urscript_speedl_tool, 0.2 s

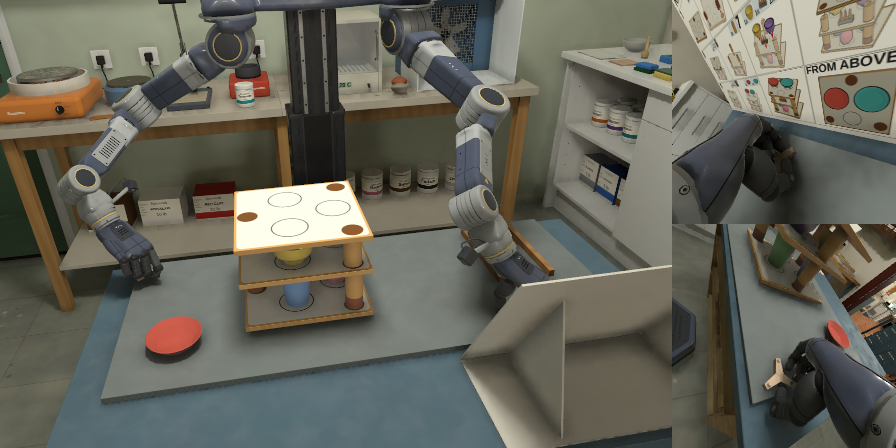R -443 638 943, 1 100 0, 87 -1 -50, 16, tips 17 26 106, 18 69 107, 6 44 74, -10 41 66, -21 39 59. L 320 640 758, 0 100 -1, -85 0 52, 3, tips 18 -33 107, 19 -57 109, 6 -43 74, -10 -40 66, -21 -39 59. Base. Camera 649, -2 48 88, 100 3 0

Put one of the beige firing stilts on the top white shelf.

speedl(in_tool([0.000, 0.000, 0.000, 0.00, 0.00, 0.00]), a=5) # right
rq_move(213) # right
set_thumb([0.000, 0.000, 0.000]) # right
set_index([0.000, 0.000, 0.000]) # right
set_middle([0.000, 0.000, 0.000]) # right
set_ring([0.000, 0.000, 0.000]) # right
set_little([0.000, 0.000, 0.000]) # right
speedl(in_tool([0.000, 0.002, -0.007, 0.00, 0.00, 0.00]), a=5) # left
rq_move(255) # left
set_thumb([-0.002, -0.004, -0.007]) # left
set_index([0.002, -0.004, -0.009]) # left
set_middle([0.000, 0.000, -0.014]) # left
set_ring([0.001, 0.000, -0.017]) # left
set_little([-0.001, 0.000, -0.010]) # left
set_base([0.000, 0.000, 0.00])
